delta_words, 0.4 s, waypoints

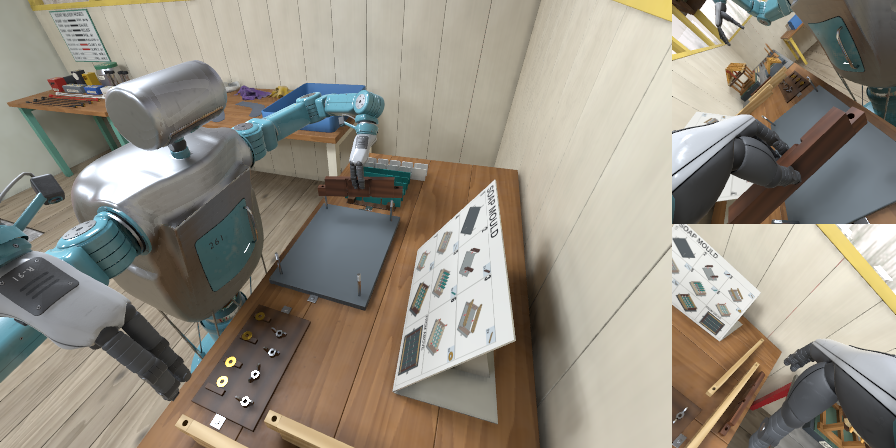R -229 293 162, 0 100 0, 93 0 -38, 96, tips 15 -12 123, 21 106 124, 4 106 125. L 36 493 811, 0 100 -1, 24 1 97, 14, tips 15 -33 127, 22 -62 127, 1 -61 126. Base. Camera 660, -4 63 78, 100 7 0

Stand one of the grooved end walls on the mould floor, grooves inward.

R right 0 L left 5 down 10 away 33 tipaway 1 cw 8 close 13t500466487i499514495m503517492 B500500500
